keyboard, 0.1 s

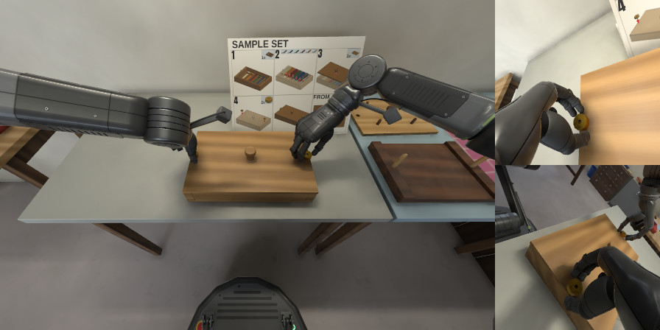R 171 395 337, 0 100 0, -92 0 -39, 32, tips 15 23 125, 24 70 125, 7 70 125, -10 40 66, -22 39 59. L -157 395 339, 1 100 0, 39 0 -92, 32, tips 15 -23 124, 23 -70 125, 6 -70 125, -10 -41 66, -21 -39 60. Base. Head 0 43. Camera 471, 0 80 60, 100 0 0

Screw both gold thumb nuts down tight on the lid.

R> q11 L> q11 x1
